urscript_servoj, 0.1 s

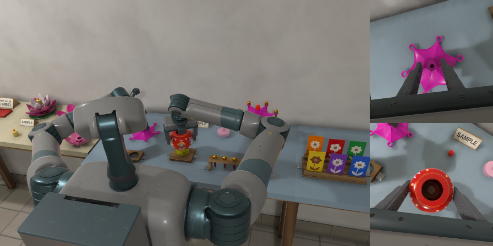R joints 83 16 -78 106 -117 91 64, 629 48 92, 39 17 -90, 40 -92 0, 102. L joints 74 45 -70 93 -117 78 38, 761 290 39, 44 -6 -90, -14 -99 0, 48. Torso joints 573. Base. Camera -435 -322 928, 79 26 -56, 26 -96 -8
servoj([1.4426, 0.2774, -1.3591, 1.8572, -2.0458, 1.5832, 1.1085]) # right
rq_move(52) # right
servoj([1.2835, 0.7768, -1.2145, 1.6166, -2.0496, 1.3610, 0.6581]) # left
rq_move(160) # left
set_torso([0.573])
set_base([0.000, 0.000, 0.0000])

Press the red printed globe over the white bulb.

servoj([1.4196, 0.2726, -1.3764, 1.8339, -2.0474, 1.5723, 1.0951]) # right
rq_move(71) # right
servoj([1.2840, 0.7727, -1.2151, 1.6068, -2.0477, 1.3600, 0.6526]) # left
set_torso([0.572])
